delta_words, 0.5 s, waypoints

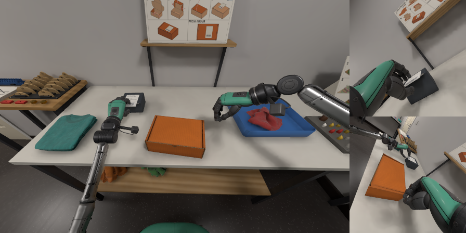R 178 327 334, -15 99 8, -86 -17 47, 0, tips 15 44 124, 21 54 125, 4 50 125, -13 51 122, -27 53 109. L -248 388 485, -2 59 81, 2 81 -59, 24, tips 15 -27 124, 21 -67 125, 4 -66 125, -12 -67 122, -27 -69 109. Base. Head 0 35. Camera 471, 0 69 73, 100 0 0

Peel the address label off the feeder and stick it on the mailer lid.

R right 0t501504499i500498499m500498499r500500500l500500500 L down 2 away 19 tipaway 0 close 1t500499500i500502500m500502500r500502500l500502500 B500500500 E500500
